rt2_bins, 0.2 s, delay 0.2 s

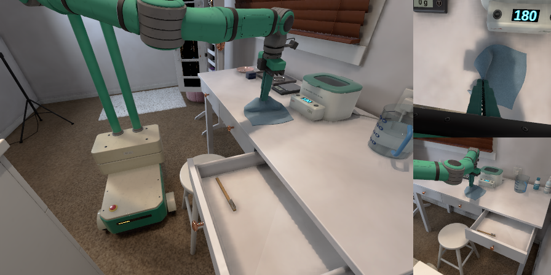R 199 692 174, -12 1 -99, 99 -6 -12, 3. Camera 869 281 505, -80 19 -57, 26 96 -5

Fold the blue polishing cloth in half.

0 145 127 126 127 139 128 242
